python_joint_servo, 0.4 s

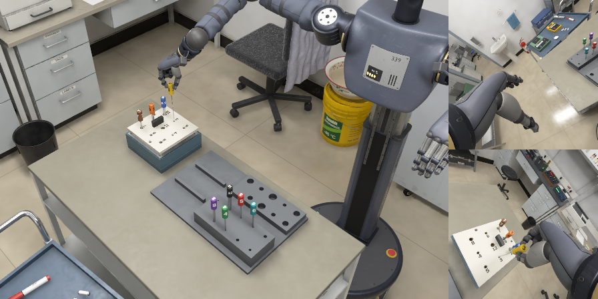R joints 57 99 -68 102 56 -69 82, 401 -647 1118, 0 0 -100, 38 -92 0, 6, tips 16 33 124, 16 62 125, 6 45 65, -10 42 58, -21 41 52. L joints 109 68 -75 121 88 -87 44, 458 255 1341, 0 0 -100, -98 19 0, 96, tips 15 12 123, 21 -106 124, 4 -106 125, -13 -107 122, -28 -104 102. Torso joints 852. Base. Camera 1413 362 2143, -58 -44 -69, -60 80 0
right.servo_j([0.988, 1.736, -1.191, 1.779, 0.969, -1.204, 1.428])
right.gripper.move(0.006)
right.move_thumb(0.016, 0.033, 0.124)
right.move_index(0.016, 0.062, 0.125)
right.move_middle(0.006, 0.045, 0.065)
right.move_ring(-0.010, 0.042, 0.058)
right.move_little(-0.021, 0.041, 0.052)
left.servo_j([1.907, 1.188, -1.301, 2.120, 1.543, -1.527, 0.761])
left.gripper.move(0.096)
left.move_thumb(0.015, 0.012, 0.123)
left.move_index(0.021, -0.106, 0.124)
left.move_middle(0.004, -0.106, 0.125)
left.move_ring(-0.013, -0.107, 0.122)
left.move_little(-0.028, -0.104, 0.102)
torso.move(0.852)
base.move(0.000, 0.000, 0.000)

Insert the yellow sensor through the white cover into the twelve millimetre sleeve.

right.servo_j([0.976, 1.718, -1.194, 1.789, 0.921, -1.230, 1.453])
right.gripper.move(0.000)
right.move_thumb(0.016, 0.040, 0.122)
right.move_index(0.017, 0.055, 0.123)
right.move_little(-0.021, 0.040, 0.052)
